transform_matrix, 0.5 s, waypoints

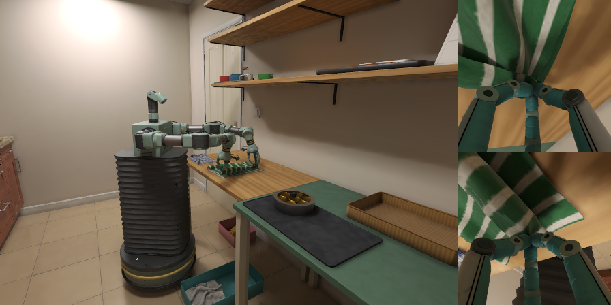R 483 1 52, -21 30 -93, -65 -75 -10, 3, tips 0 -13 142, 7 -1 145, -7 -2 145. L 725 155 50, 29 -2 -96, 16 99 3, 3, tips 0 6 146, 10 -6 141, -6 -8 146. Base. Camera 632 -1552 546, -6 97 -24, 100 7 1
right matrix: 0.730 -0.651 -0.209 0.483 -0.585 -0.753 0.302 0.001 -0.354 -0.098 -0.930 0.052; gripper: 0.003; thumb: 0.000 -0.013 0.142; index: 0.007 -0.001 0.145; middle: -0.007 -0.002 0.145
left matrix: -0.945 0.161 0.285 0.725 0.162 0.987 -0.022 0.155 -0.285 0.026 -0.958 0.050; gripper: 0.003; thumb: 0.000 0.006 0.146; index: 0.010 -0.006 0.141; middle: -0.006 -0.008 0.146
base: 0.000 0.000 0.000

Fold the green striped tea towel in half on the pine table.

right matrix: 0.707 -0.658 -0.261 0.500 -0.555 -0.744 0.373 -0.026 -0.439 -0.119 -0.891 0.044; gripper: 0.017; thumb: 0.000 -0.001 0.135; index: -0.022 -0.013 0.123; middle: 0.020 -0.011 0.123
left matrix: -0.929 0.168 0.329 0.744 0.165 0.986 -0.038 0.130 -0.331 0.019 -0.943 0.044; gripper: 0.015; thumb: 0.000 -0.016 0.131; index: -0.006 0.003 0.131; middle: 0.021 0.012 0.122
